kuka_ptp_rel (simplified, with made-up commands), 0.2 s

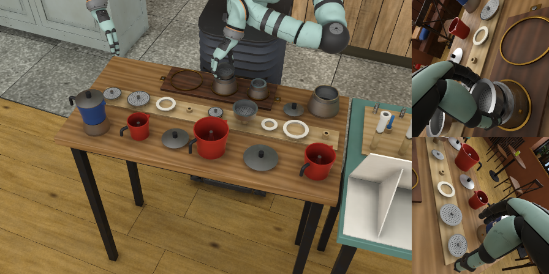R joints 24 89 -12 115 114 -65 8, 456 -335 972, 0 1 -100, 77 64 1, 74, tips 13 -4 105, 18 83 105, 3 82 105. L joints 71 36 -69 128 78 -112 105, 376 11 885, -6 15 -99, -86 50 13, 50, tips 13 -7 104, 18 -70 105, 3 -71 105. Torso joints 225. Base. Camera 1501 292 1788, -66 -20 -73, -28 96 -1

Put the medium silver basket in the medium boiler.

R: GRIP(73.3)
L: PTP_REL {A1 -0.24, A2 -0.22, A3 -0.24, A4 -0.32, A5 -0.94, A6 0.11, A7 -0.23}
L: GRIP(35.7)
